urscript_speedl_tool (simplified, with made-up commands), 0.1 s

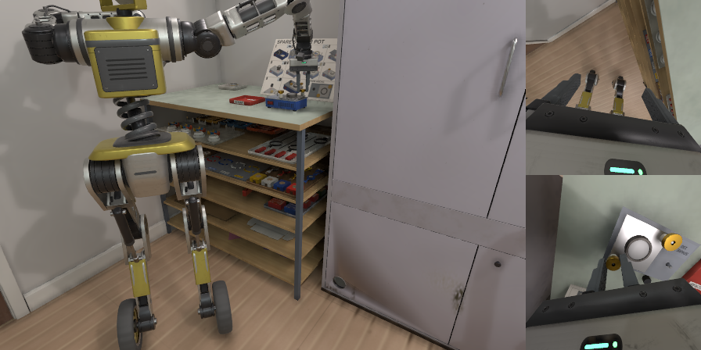R 161 226 1373, 0 100 -1, -100 0 1, 24. L -483 153 1369, 0 100 0, 97 0 26, 110. Base. Camera 1156, -1 41 91, 100 3 0

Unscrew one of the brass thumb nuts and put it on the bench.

right: speedl(in_tool([0.000, 0.000, 0.000, 0.02, 0.00, -2.28]), a=5)
right: rq_move(255)
left: speedl(in_tool([0.000, 0.000, 0.000, 0.00, 0.00, 0.00]), a=5)
left: rq_move(0)
set_base([0.000, 0.000, 0.00])
